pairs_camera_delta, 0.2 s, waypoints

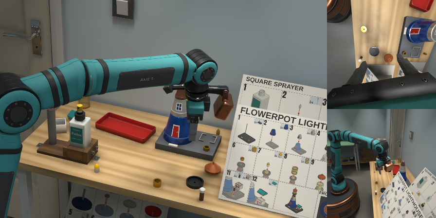R 88 59 1693, -6 80 60, 1 -60 80, 80. Camera 1069, 5 -87 -49

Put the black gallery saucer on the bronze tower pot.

position x=+0 y=+32 z=+6 rotation rx=+1.5 ry=-4.5 rz=-12.2
